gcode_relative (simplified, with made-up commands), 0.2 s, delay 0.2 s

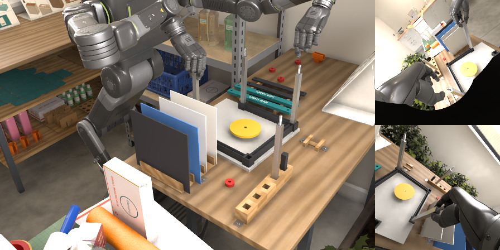R 361 -70 1061, 0 0 -100, 100 -6 0, 3, tips 16 33 124, 17 57 126, 6 45 63, -10 43 56, -22 41 51. L 599 176 1113, -1 -1 -100, 3 100 -1, 18, tips 15 -24 124, 15 -70 126, 6 -44 75, -10 -41 66, -21 -40 59. Base. Camera 1095 -928 1629, -56 61 -56, 76 65 -5

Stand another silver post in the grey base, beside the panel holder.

T1 G91 G1 X-0.3 Y-1.5 Z-2.3 A0.3 B-0.7 C-2.1 S0.0
T2 G91 G1 X0.0 Y0.0 Z0.0 A0.0 B0.0 C0.0 S18.0
